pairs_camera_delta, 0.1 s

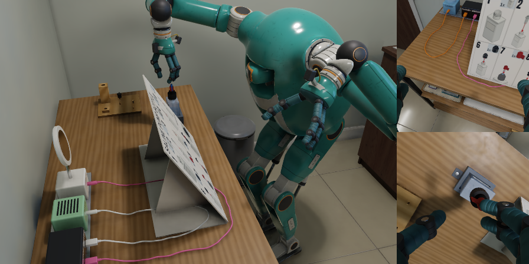R -119 -202 1348, 2 84 54, 76 34 -55, 40, tips 0 -29 145, 12 28 146, -12 29 147. L 214 -10 898, -67 74 -1, -50 -44 75, 126, tips 0 75 145, 12 -74 147, -12 -74 147. Base. Camera 1542, -2 -84 -55

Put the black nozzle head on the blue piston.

R: position x=-1 y=-4 z=-2 rotation rx=+0.0 ry=+0.8 rz=+0.5 grip=+3 thumb thumb_x=+0 thumb_y=-2 thumb_z=+0 index index_x=+0 index_y=+3 index_z=+0 middle middle_x=+0 middle_y=+1 middle_z=+0 | L: position x=+0 y=+0 z=+0
